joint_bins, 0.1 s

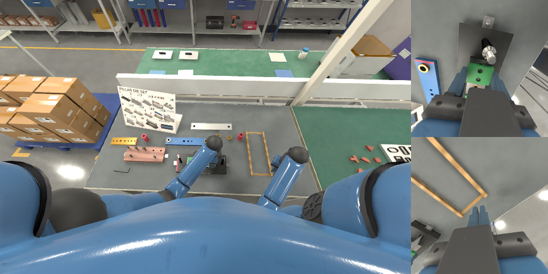R joints 35 -9 121 0 -111 0, 317 -382 98, 1 0 -100, -57 -82 -1, 5. L joints -40 7 100 -1 -107 -52, 380 -37 77, 0 2 -100, -100 4 0, 55. Torso joints 759. Base. Head 0 60. Camera 97 0 848, 50 0 -87, 0 -100 0

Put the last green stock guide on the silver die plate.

128 128 128 128 128 128 20 128 128 128 128 128 128 124 128 128 128 128 128 128
